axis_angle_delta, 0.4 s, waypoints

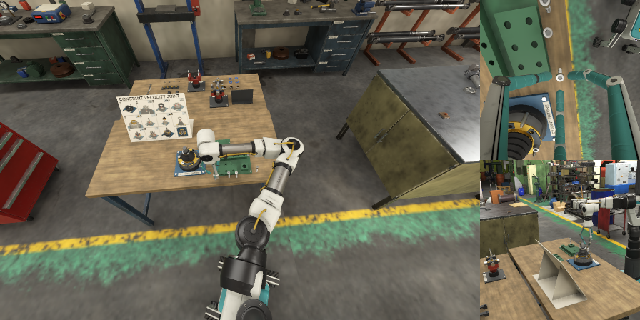R 317 -541 85, 0 0 -100, 32 95 0, 32, tips 0 -23 199, 20 11 199, -19 11 199. Base. Head -76 56. Camera 47 -81 986, 14 -54 -83, -97 -24 0

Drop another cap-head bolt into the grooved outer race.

position: 0.0 -0.1 -2.6; rotation: 0.00 0.71 0.70 0.3; gripper: 3.2; thumb: 0.0 0.0 0.0; index: 0.0 0.0 0.0; middle: 0.0 0.0 0.0
base: 0.0 0.0 0.0
